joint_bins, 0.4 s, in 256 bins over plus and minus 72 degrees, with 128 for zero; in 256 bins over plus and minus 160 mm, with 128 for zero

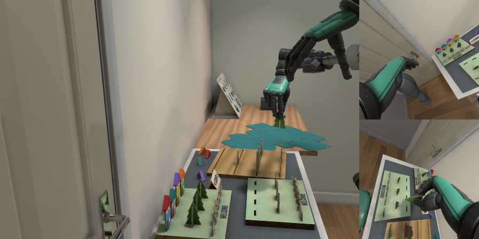R joints 76 47 -73 121 78 -64 10, 394 -19 305, 0 0 -100, 47 88 0, 0, tips 15 39 124, 24 54 125, 7 54 125, -10 43 56, -22 42 51. L joints -4 79 51 116 86 -102 18, 348 430 507, 0 0 -100, -100 -1 0, 96, tips 15 12 123, 21 -106 124, 4 -106 125, -13 -107 122, -28 -104 102. Torso joints 387. Base. Camera 485 1252 621, 20 -95 -25, -98 -20 -4

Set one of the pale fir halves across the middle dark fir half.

120 105 120 106 126 136 103 0 128 128 128 128 128 128 128 128 128 128 128 128 128 128 128 128 128 128 128 128 128 128 255 128 128 128 128 128 128 128 128 128 128 128 128 128 128 128 128 128 128 128
